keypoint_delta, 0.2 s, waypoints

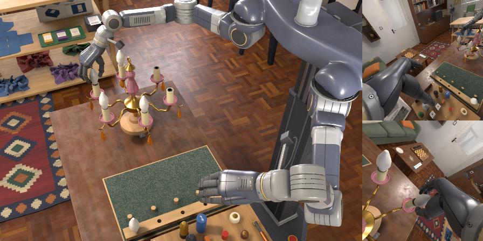R -344 975 1193, -3 100 1, -81 -2 -59, 37, tips 15 20 124, 23 73 126, 6 73 125, -10 40 64, -21 39 59. L 112 785 539, -13 91 40, 98 16 -6, 96, tips 15 12 123, 21 -106 124, 4 -106 125, -13 -107 122, -28 -104 102. Base. Camera 1217, 0 72 70, 100 0 0

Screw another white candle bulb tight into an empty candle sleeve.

R500500499479500508518502494t500504500i500495500m500495500r500500501l500500500 L500500500
